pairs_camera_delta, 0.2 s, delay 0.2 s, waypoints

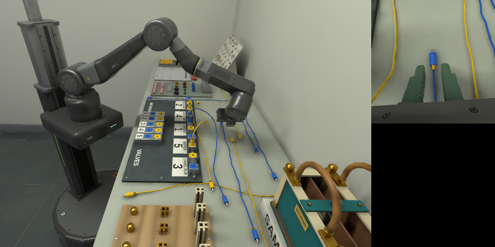R 181 -13 1006, -5 23 97, 100 1 5, 21. Camera 570, 4 -85 -53

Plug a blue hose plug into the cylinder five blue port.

position x=-1 y=+8 z=+34 rotation rx=-0.1 ry=+0.0 rz=+0.2
